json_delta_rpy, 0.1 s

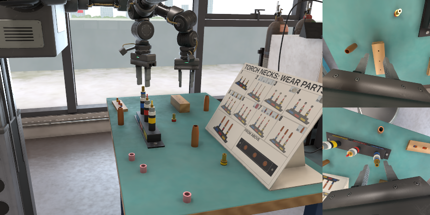R 421 81 171, 0 0 -100, -47 88 0, 42. L 640 180 132, 1 0 -100, -94 33 -1, 42. Base. Camera 240 -972 414, 23 92 -31, 97 -24 1

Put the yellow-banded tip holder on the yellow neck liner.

{"right": {"position": {"x": 6.2, "y": -14.1, "z": 5.7}, "rotation": {"roll": 0.0, "pitch": -0.1, "yaw": -1.0}}}
